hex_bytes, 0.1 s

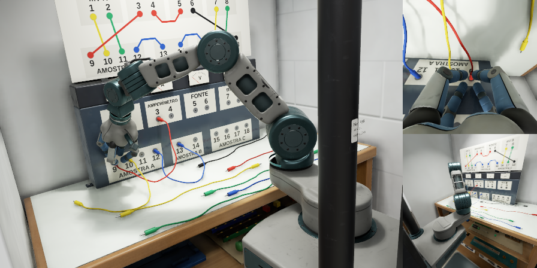R -302 335 985, -30 85 43, -92 -37 9, 24, tips 0 -19 158, 19 0 157, 0 24 159, -21 0 158. Base. Camera 441, -3 28 96, 99 10 0

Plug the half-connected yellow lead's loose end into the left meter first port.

8F08A480E7E684A79CE0A800800800800800800800800800800800800800800800
